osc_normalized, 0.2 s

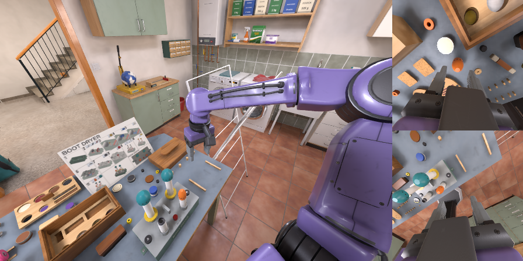R 437 -239 363, 0 0 -100, 0 -100 0, 61. L 420 387 77, 0 0 -100, -37 -93 0, 51. Base. Camera 125 -44 743, 69 -41 -59, -50 -86 0

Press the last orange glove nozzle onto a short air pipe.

[0.000, 0.000, 0.000, 0.000, 0.000, 0.000, -0.29, 0.000, 0.001, -0.033, 0.000, 0.000, 0.000, -0.09, 0.000, 0.000, 0.000]
